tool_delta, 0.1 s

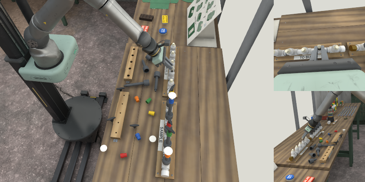R 134 839 757, 64 77 -9, -14 0 -99, 11. Camera 959, -4 81 58, 100 5 0

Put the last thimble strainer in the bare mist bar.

R493500506499501501489
